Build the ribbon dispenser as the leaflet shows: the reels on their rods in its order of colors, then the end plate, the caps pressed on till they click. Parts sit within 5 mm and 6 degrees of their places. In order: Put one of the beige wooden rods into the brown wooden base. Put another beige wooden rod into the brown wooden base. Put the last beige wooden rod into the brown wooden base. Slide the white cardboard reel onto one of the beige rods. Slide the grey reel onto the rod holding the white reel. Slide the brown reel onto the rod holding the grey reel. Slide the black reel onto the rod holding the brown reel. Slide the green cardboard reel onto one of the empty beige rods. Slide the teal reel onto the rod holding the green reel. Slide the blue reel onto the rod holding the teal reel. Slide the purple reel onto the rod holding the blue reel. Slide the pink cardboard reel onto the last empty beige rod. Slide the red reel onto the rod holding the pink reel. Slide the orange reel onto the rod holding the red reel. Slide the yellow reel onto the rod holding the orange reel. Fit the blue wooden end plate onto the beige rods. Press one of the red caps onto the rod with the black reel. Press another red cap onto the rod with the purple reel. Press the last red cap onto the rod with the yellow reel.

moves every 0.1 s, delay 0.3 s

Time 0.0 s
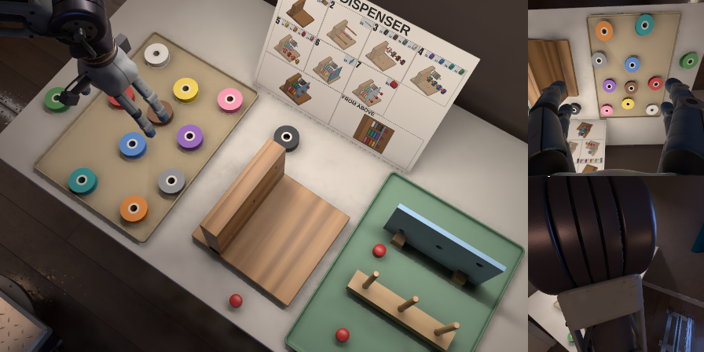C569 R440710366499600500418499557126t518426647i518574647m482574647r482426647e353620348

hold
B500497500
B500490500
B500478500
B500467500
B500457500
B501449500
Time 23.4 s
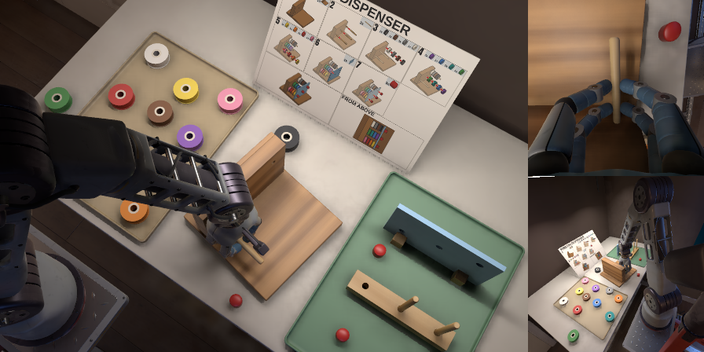C569 R488763320500600500429500429009t518488646i518513647m482513647r482488647e436624303

Rt500495500i500505500m500505500r500495500
Rt500491500i500508500m500508500r500491500
R500496500t500489500i500511500m500511500r500489500
R501491499t500488500i500512500m500512500r500488500
R503486498500499499500r500491500
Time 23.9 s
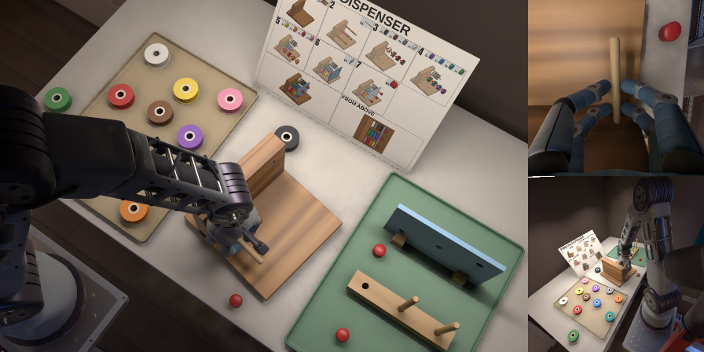C569 R488763320500600500429500429016t518484646i518516647m482516647r482484646e436624303

R506484497500497496500
R510485494500494492500
R515488491499491489500
R519489489499489486500
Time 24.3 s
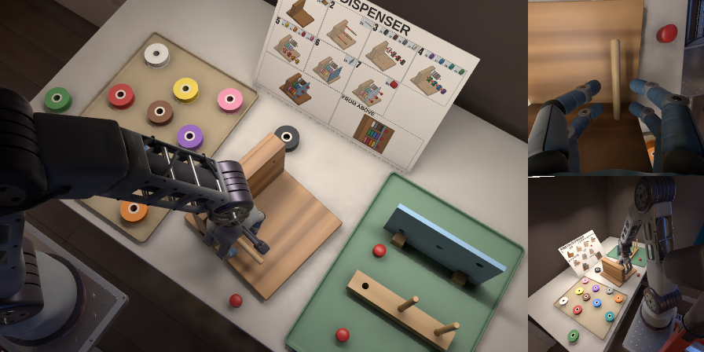C569 R489760320501600500430501429040t518472646i518528647m482528647r482473646e434623302

R522488488500489484500
R522487487500489483500
R522486487499489483500
R522485487499489483500
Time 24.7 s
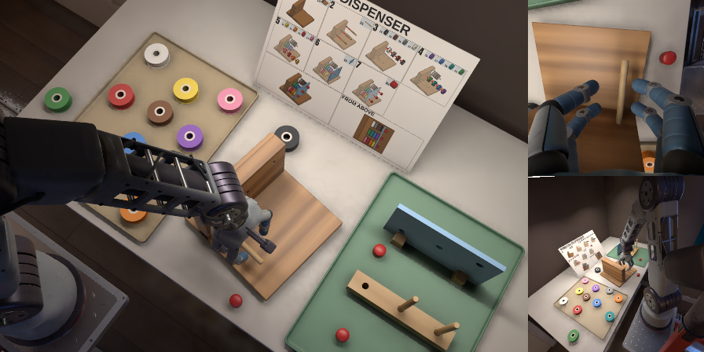C569 R495755317515599501439510421043t518470646i518529647m482530647r482470646e428620299

R523485487499489483500
R525485486498489483500
R525485485497489483500
R526485484497489482500
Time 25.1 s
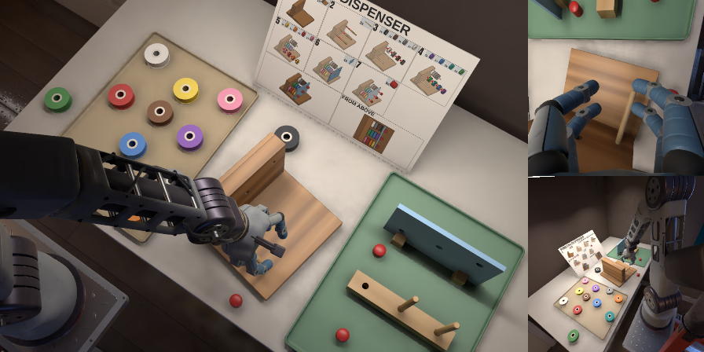C569 R506748311540591505459523412043t518470646i518529647m482530647r482470646e422618295

R527485483498489482500
R528485482497489483500
R529486482497489483500
R530488482497489483500
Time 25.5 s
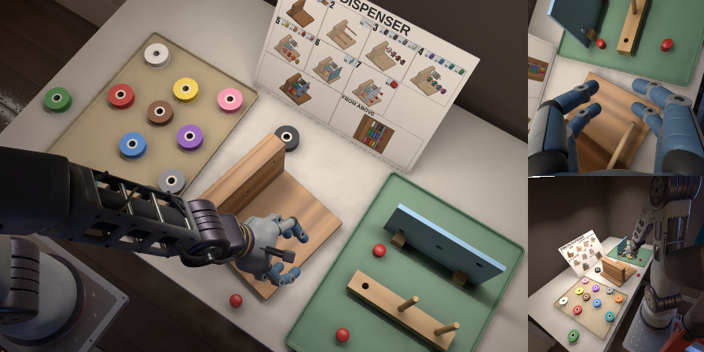C569 R516743306558581509477527406043t518470646i518529647m482530647r482470646e422618293

R531489481497489483500
R532491480497489483500
R533494480497489483500
R534499479497488484500
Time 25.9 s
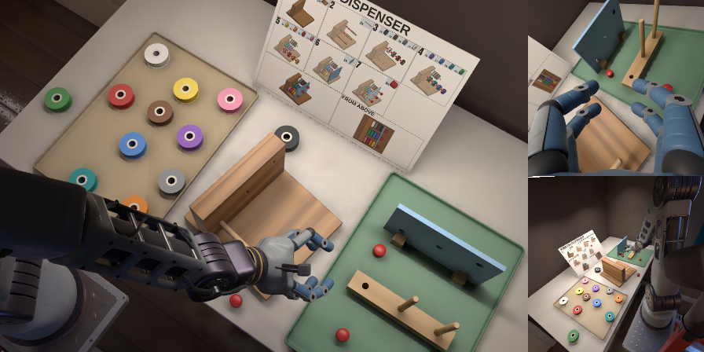C569 R530736298575564518502526403043t518470646i518529647m482530647r482470646e429620288

R534504479498488484500
R532511479499488484500
R530518480499488484500
R526526481500487484500
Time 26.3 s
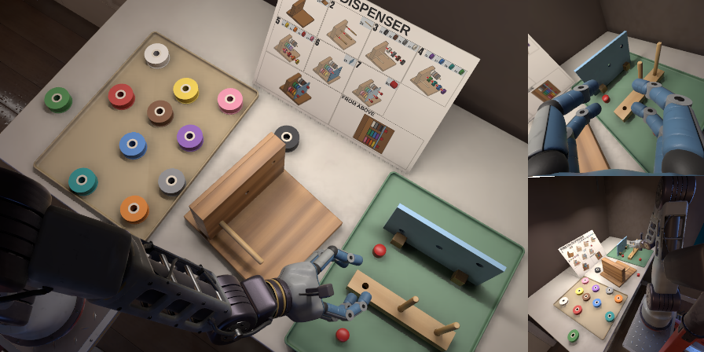C569 R543733291583548528521519404043t518470646i518529647m482530647r482470646e440625282

R522532483501486484500
R516537486503486485500
R512538489504487485500
R506537492504488486500
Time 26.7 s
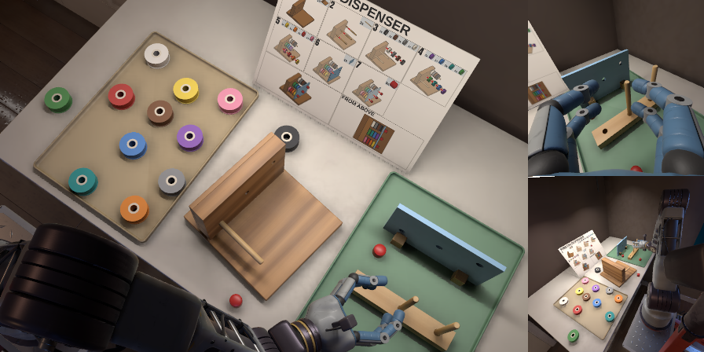C569 R557741283585527545544510411043t518470646i518529647m482530647r482470646e464644266

R503533493504490487500
R501524496503493490500
R500515498502496494500
R500506499501498497500
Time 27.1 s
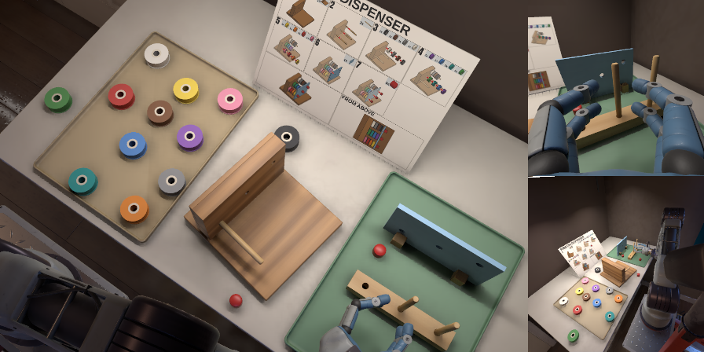C569 R561754279580510560559504420043t518470646i518529647m482530647r482470646e477661256

hold
R500500500
hold
R500500501t500501500i500498500m500498500r500502500
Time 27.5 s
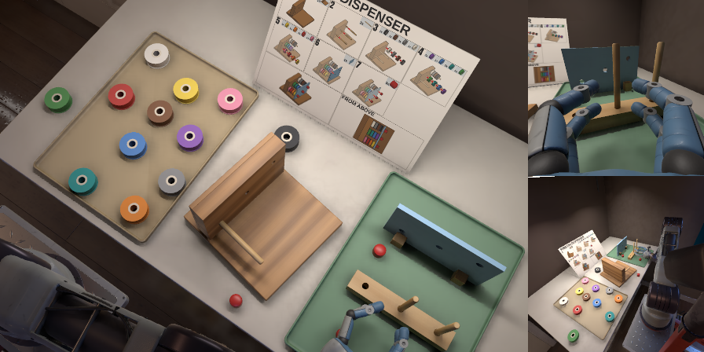C569 R561761278576501565565500424043t518470646i518529647m482530647r482470646e482673251

R503500502t500505500i500494500m500494500r500505500
R507501505
R511503509t500504500i500494500m500494500r500505500
R514503512t500504500i500494500m500494500r500505500
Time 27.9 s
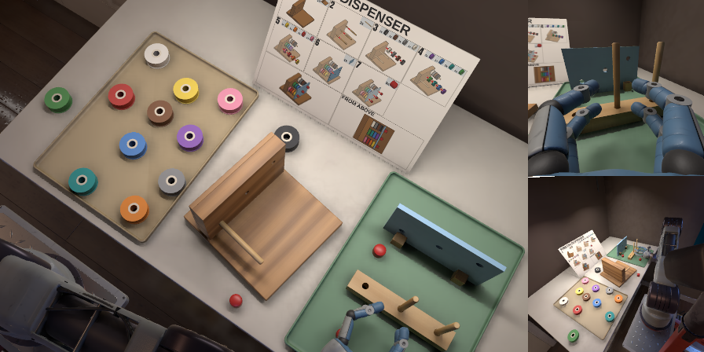C569 R561761278576500566566500424042t518471646i518529647m482529647r482471646e482674251

R514502511t500504500i500494500m500494500r500505500
R512501511t500504500i500494500m500494500r500505500
R509501508t500504500i500494500m500494500r500505500
R506500505t500504500i500494500m500494500r500505500
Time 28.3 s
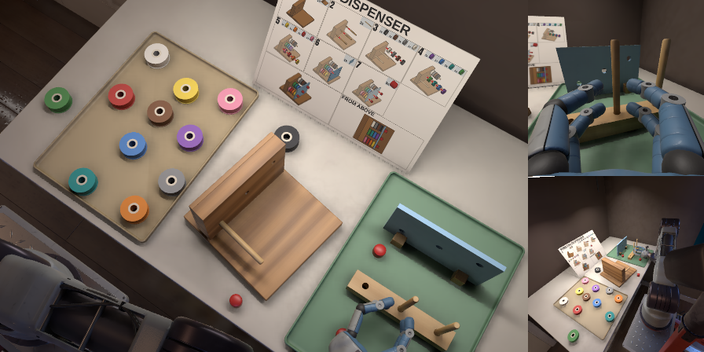C569 R566762282575500566566500425028t518477646i518521647m482521647r482477646e484675254

Rt500504500i500494500m500494500r500505500
Rt500504500i500494499m500494499r500505500
Rt500504500i500494499m500494499r500505500
Rt500504500i500494500m500499500r500505500
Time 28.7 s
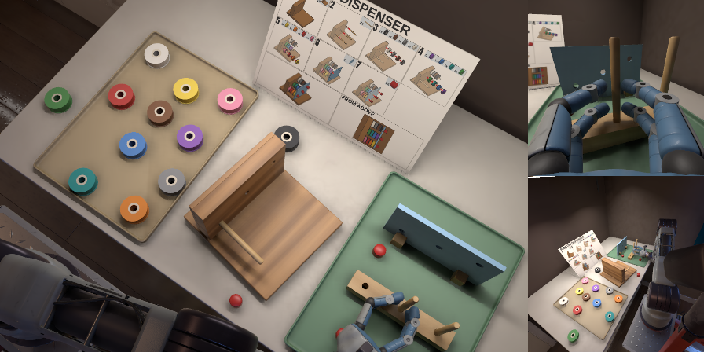C569 R569762285576500566566500424015t518483646i518513647m482514647r482484647e486676257

R500500500t500501499i500499499m500498499r500502499
Rt500504498i500494497m500493497r500507497
Rt500505497i500491495m500490495r500508496
Rt500505498i500492497m500491496
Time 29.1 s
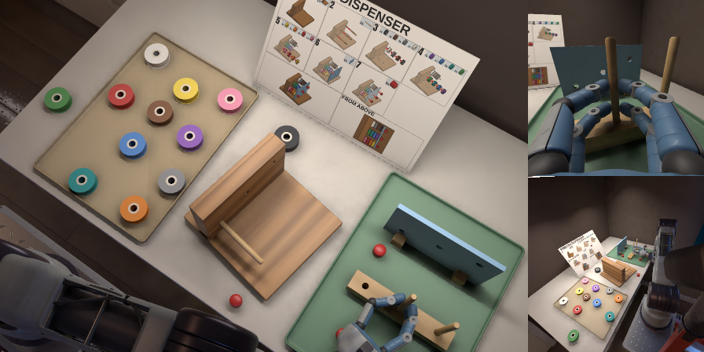C569 R569762285576500566566500424009t518485647i518510647m482512647r482487647e486676257

R500499500
R500496500m500492497
R500491500
R500483500
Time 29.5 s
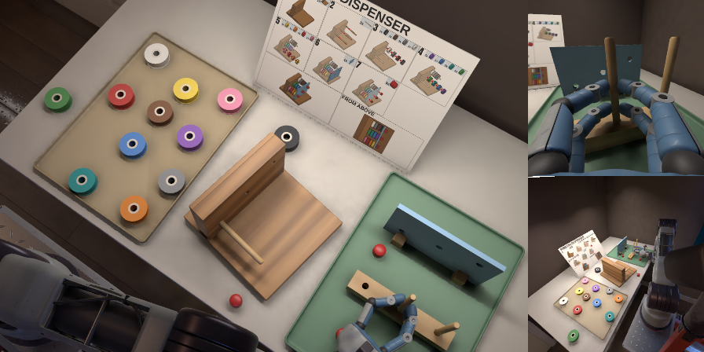C569 R569762285576500566566500424008t518485646i518509646m482511646r482487646e486676257

R500476500
R499473501500502503500
R496474504499504506500
R492479507498506510500
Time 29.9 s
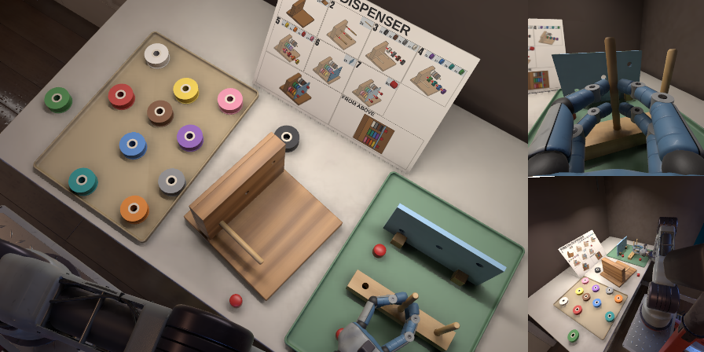C569 R569757285576500565565500424008t518485646i518509646m482511646r482487646e485673257

R489486509498508513500
R486493511498509516500
R483497512498510517500
R481498512498510517500
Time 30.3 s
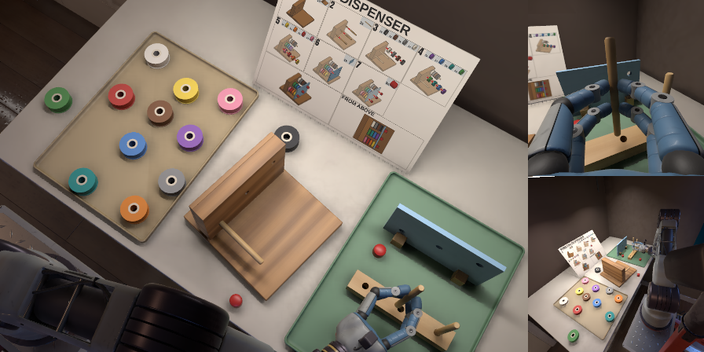C569 R567748287579509560560505420008t518485646i518509646m482511646r482487646e478660261

R481499514498510517500
R481500514498511517500
R480501514498511517500
R479501514498511517500
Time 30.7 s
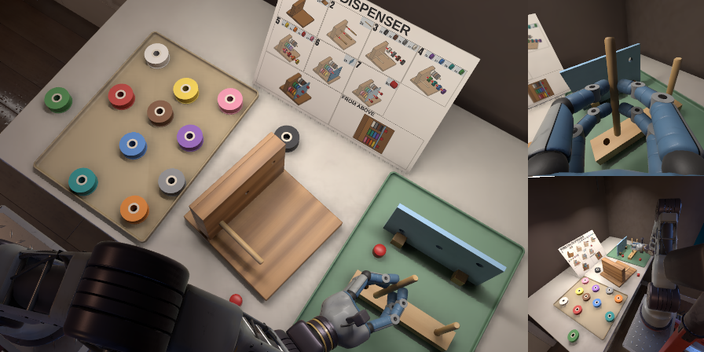C569 R560747291582530548546516412008t518485646i518509646m482511646r482487646e468646270

R480502515498511517500
R480502515498512517500
R479502515499512516500
R479503515499512516500
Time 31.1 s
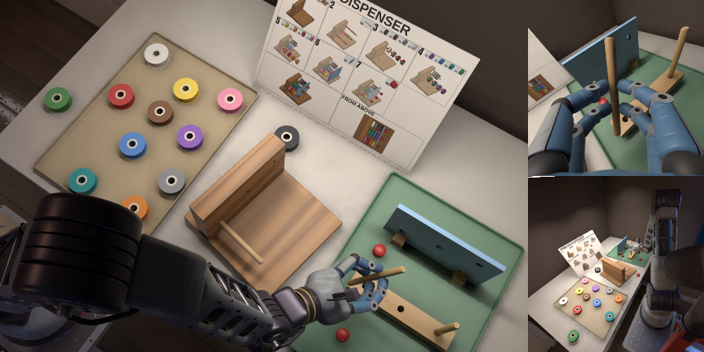C569 R551748297579550534526522406008t518485646i518509646m482511646r482487646e458636280

R480503515500512516500
R480503515500512516500
R479503515500512516500
R480504515500513516500
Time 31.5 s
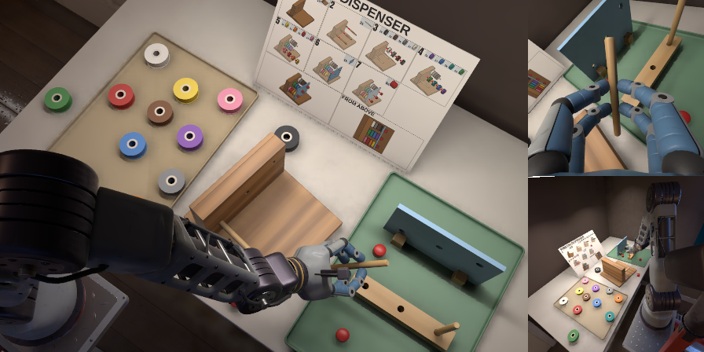C569 R542750302571568520504525403008t518485646i518509646m482511646r482487646e448629288

R481503514501513515500
R482504514501513515500
R482504514501513516500
R482504514501513516500
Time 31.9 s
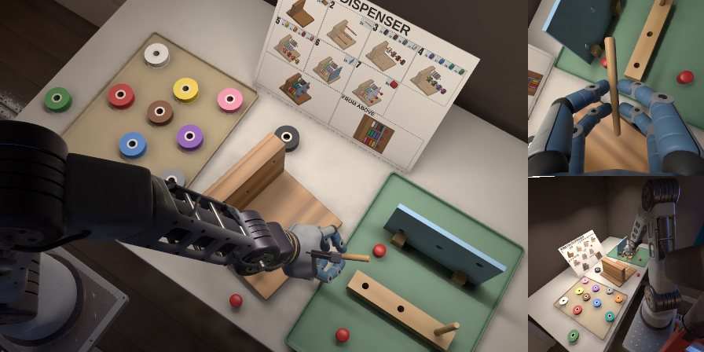C569 R532752309554583508478524405008t518485646i518509646m482511646r482487646e441625296

R482504514502513515500
R483504513502513515500
R484504512502513516500
R485504512502512516500
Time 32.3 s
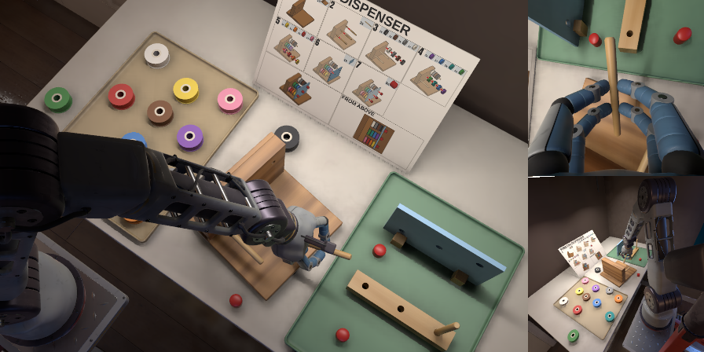C569 R524754314536593502456518412008t518485646i518509646m482511646r482487646e440625299

R485504512502512515500
R486503512501511514500
R488502510501510513500
R492501508501508510500
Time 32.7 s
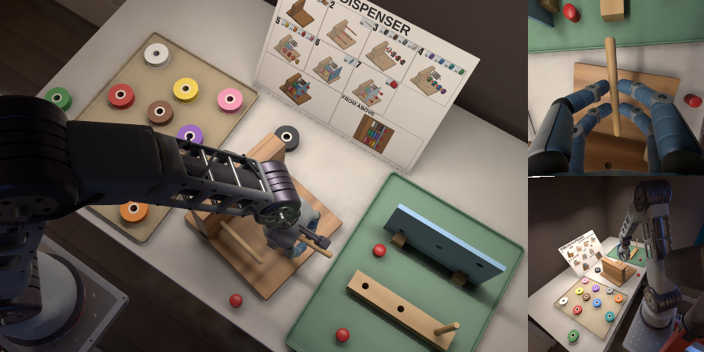C569 R517755319515599500438509422008t518485646i518509646m482511646r482487646e443627302

R495500504501505506500
R497500502
hold
R500500500500500501500
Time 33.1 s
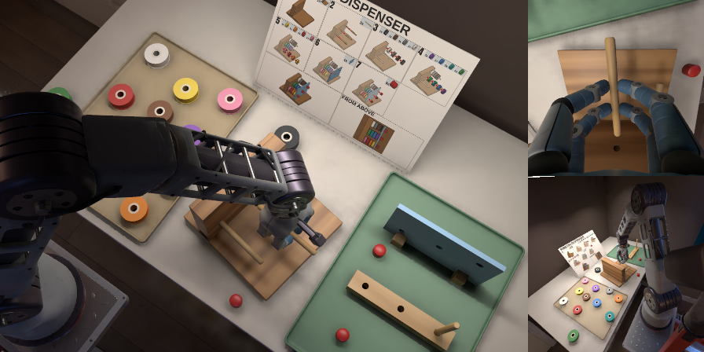C569 R513756322501600500429501429008t518485646i518509646m482511646r482487646e446629304

hold
hold
R499500502
R497501503500501500500
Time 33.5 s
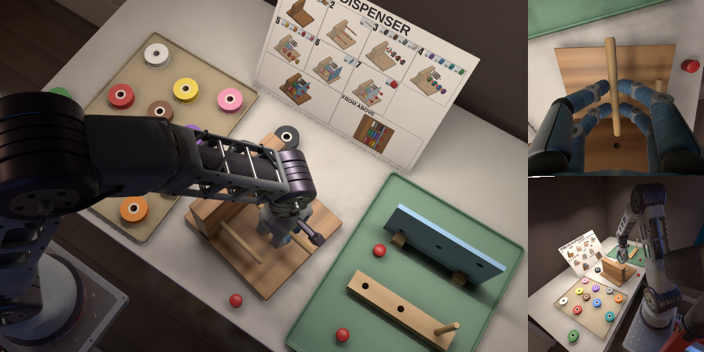C569 R512756322499600500429499430008t518485646i518509646m482511646r482487646e446629304

R493501506500502500500
R491501508
R490501509500502500500
R491500509
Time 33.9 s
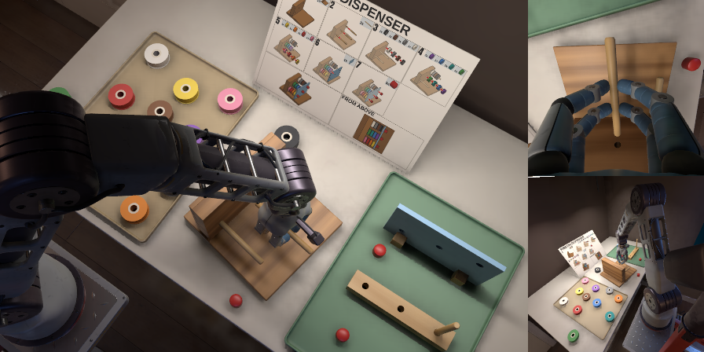C569 R511756323499600500428499431008t518485646i518509646m482511646r482487646e446629304

R491500509
R492500508
R491500508
R491500509
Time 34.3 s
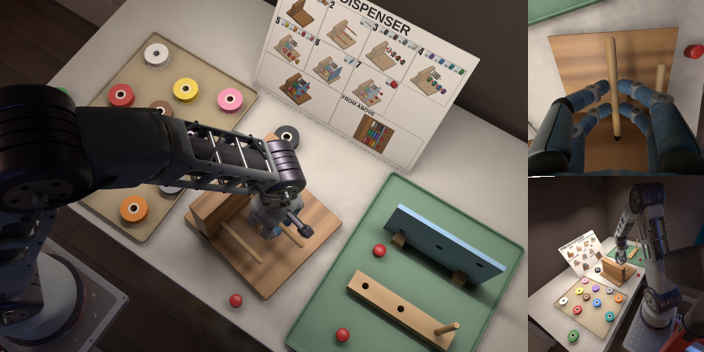C569 R507756327499600500426499432008t518485646i518509646m482511646r482487646e444628306

R491500510
R491500509
R493500507
R496500505
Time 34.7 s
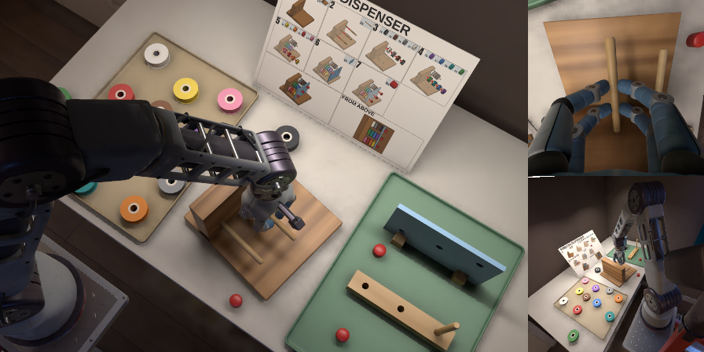C569 R504756331499600500426499432008t518485646i518509646m482511646r482487646e442627307

hold
hold
R500500500
hold
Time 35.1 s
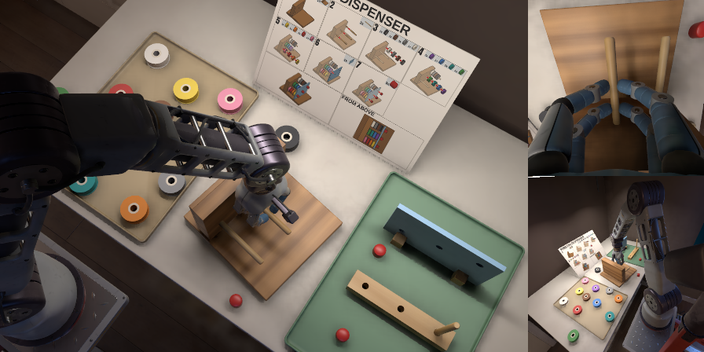C569 R501756333499600500427499432008t518485646i518509646m482511646r482487646e441627308

Rt500504499i500494497m500494498r500506498
Rt500501499i500498499m500498499r500502499
R499500501t500499500i500501500m500501500r500499500
hold
Rt500499500i500501500m500501500r500499500
Rt500499500i500501500m500501500r500499500
Rt500497500i500503500m500503500r500497500
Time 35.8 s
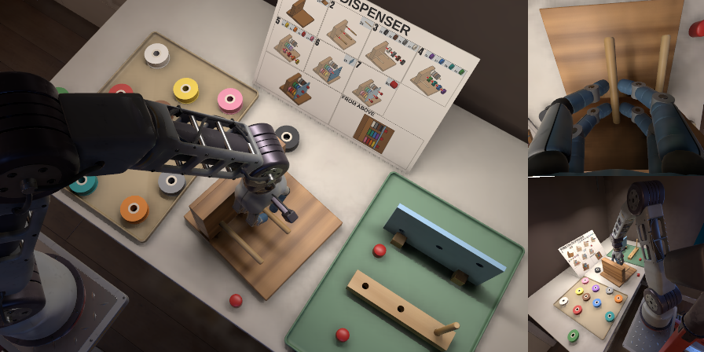C569 R501756333499600500426499432010t518484646i518510646m482512646r482486646e440627308

Rt500493500i500509500m500508500r500494500
Rt500490500i500514500m500512500r500490500
R500496500t500489500i500515500m500514500r500488500
R501491499t500492500i500512500m500511500r500490500
R503485497501499498500t500496500
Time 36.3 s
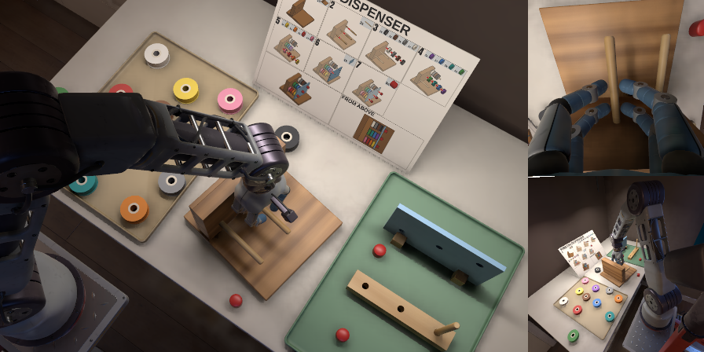C569 R501756333499600500426499432021t518479646i518516646m482517646r482482646e440627308

R505482494501497496500t500499500
R509483489502494493500
R514487485502491490500
R518493481503489487500
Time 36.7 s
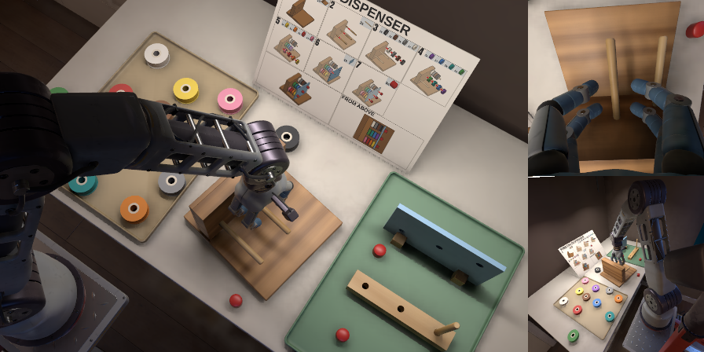C569 R502752333501600501427501432044t518469646i518529646m482529646r482471646e437625306

R520498479503488485500
R521501479503487485500
R520502480503487486500
R519503480503488487500
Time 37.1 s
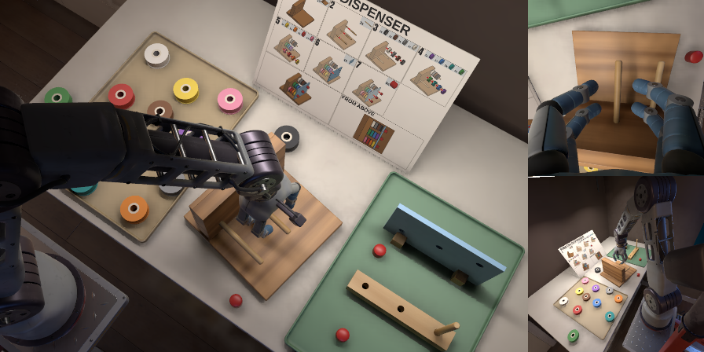C569 R507747327513599505436512424045t518469646i518530646m482530646r482470646e433622302

R517503481502490487500
R514503483501491489500
R512502485501492491500
R510503487501494493500
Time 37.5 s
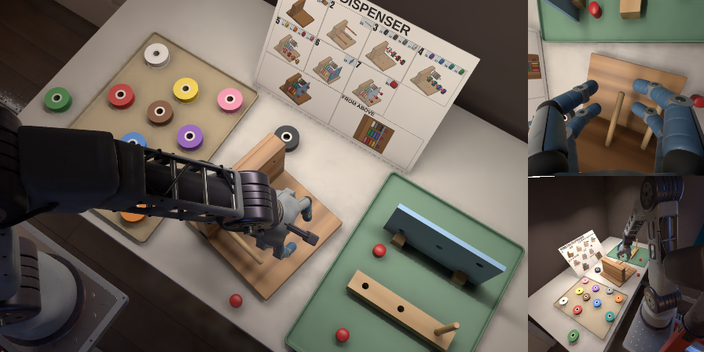C569 R516748320531594514455527415045t518469646i518530646m482530646r482470646e432622297

R509503488500495493500
R508503490500494494500
R509503489501494494500
R510503489502493493500
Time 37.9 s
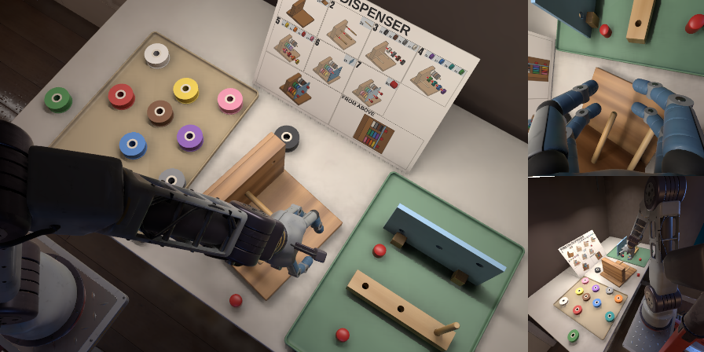C569 R522749313542588520469535412045t518469646i518530646m482530646r482470646e435623293

R511503487502493492500
R514504486502491490500
R517505484502490489500
R521505480502488487500
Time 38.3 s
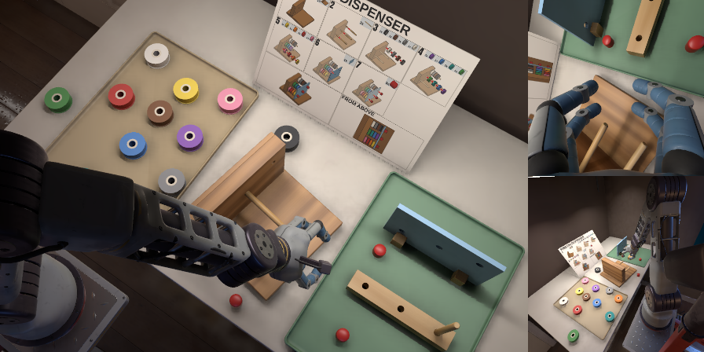C569 R526750309548584525479539410045t518469646i518530646m482530646r482470646e438624291

R523504478503487485500
R524505477503487484500
R523506477503487484500
R523506477503487484500
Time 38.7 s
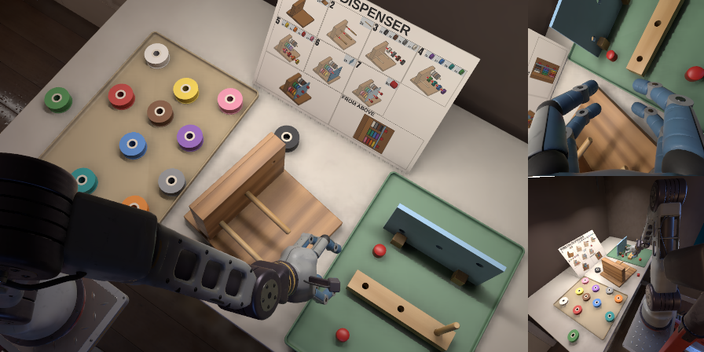C569 R533751303556575535498543410045t518469646i518530646m482530646r482470646e445627285

R523506478504487485500
R524506478504487485500
R524507478503487485500
R524507478503488485500
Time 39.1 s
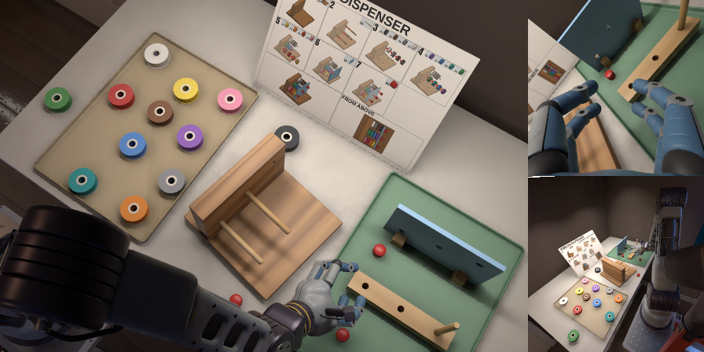C569 R543753294564560549525544414045t518469646i518530646m482530646r482470646e456635275

R524507478504488485500
R524507478504487484500
R524507478503487484500
R524507479503487485500
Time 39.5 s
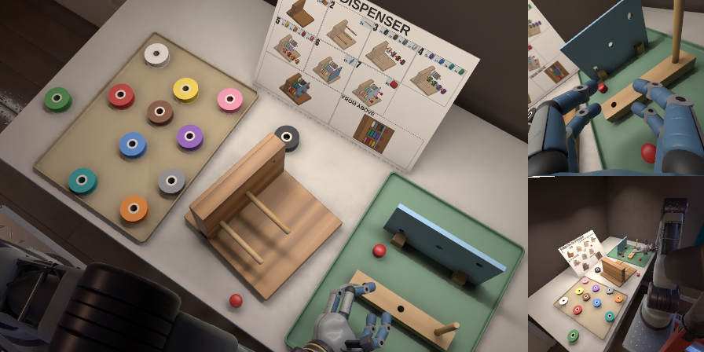C569 R554755284564541565552539424045t518469646i518530646m482530646r482470646e470651260

R525507479503488485500
R526508479504488485500
R526507479504487485500
R527508479504487485500
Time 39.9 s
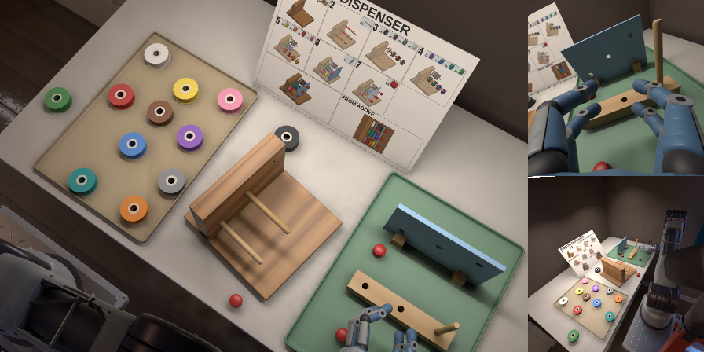C569 R563757276559527577570530436045t518469646i518530646m482530646r482470646e477664252

R527507480503488485500
R525508485503489486500
R521506488503490487500
R515505493502493491500
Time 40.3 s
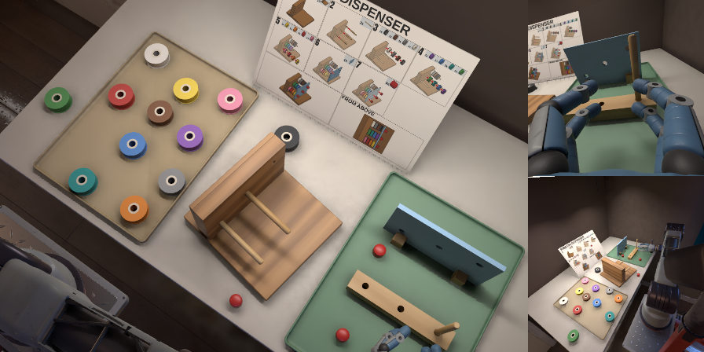C569 R573759268547511588586516452045t518469646i518530646m482530646r482470646e485686243

R509502497502496494500
R505500500
R502501500
hold
